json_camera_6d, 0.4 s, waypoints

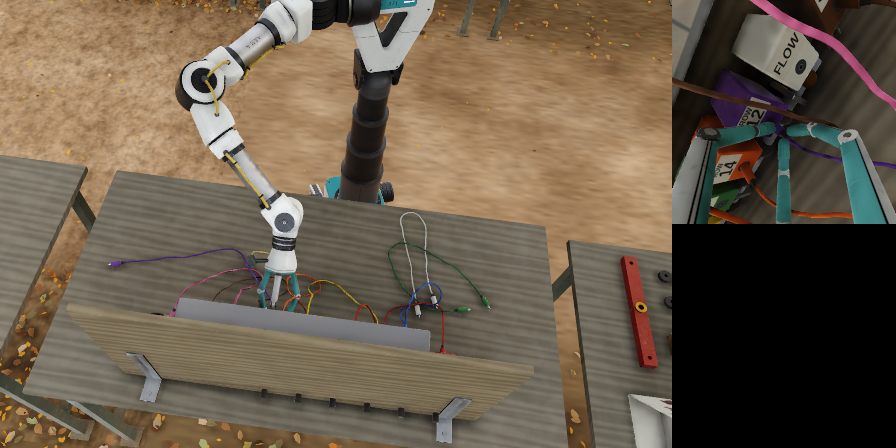R -160 256 1392, -14 97 21, 5 -20 98, 15, tips 0 -19 200, 10 5 198, -10 5 198. Base. Camera 1426, 5 -53 -85
{"arm": {"position": [-0.160, 0.256, 1.392], "rotation": [-0.990, -0.142, 0.017, 0.046, -0.203, 0.978], "gripper": 0.015, "thumb": [0.000, -0.019, 0.200], "index": [0.010, 0.005, 0.198], "middle": [-0.010, 0.005, 0.198]}, "base": [0.000, 0.000, 0.000]}

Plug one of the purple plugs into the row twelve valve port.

{"arm": {"position": [-0.160, 0.249, 1.394], "rotation": [-0.990, -0.142, 0.016, 0.046, -0.205, 0.978], "gripper": 0.026, "thumb": [0.000, -0.019, 0.200], "index": [0.017, 0.010, 0.200], "middle": [-0.017, 0.009, 0.200]}, "base": [0.000, 0.000, 0.001]}
